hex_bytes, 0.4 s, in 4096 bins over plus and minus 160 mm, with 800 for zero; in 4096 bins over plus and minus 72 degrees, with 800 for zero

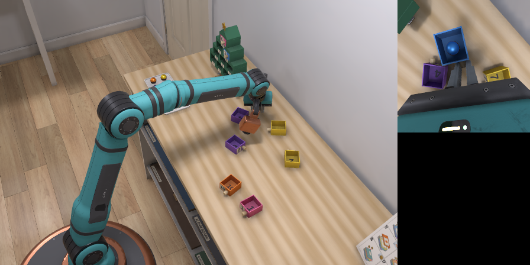R 217 1266 1369, 16 93 34, 98 -11 -18, 12. Base. Camera 1322, -2 71 70, 100 3 0

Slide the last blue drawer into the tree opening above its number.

82667A7148BA83E610FEF800800800
